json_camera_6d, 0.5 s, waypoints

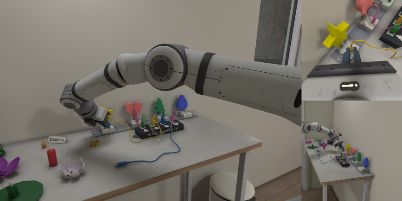R -193 103 798, 30 52 80, 91 9 -40, 10. Camera 339, -2 -97 -25
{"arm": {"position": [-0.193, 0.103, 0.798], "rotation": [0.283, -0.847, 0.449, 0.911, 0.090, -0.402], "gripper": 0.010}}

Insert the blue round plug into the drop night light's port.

{"arm": {"position": [-0.199, 0.092, 0.782], "rotation": [0.273, -0.847, 0.457, 0.917, 0.085, -0.390], "gripper": 0.044}}
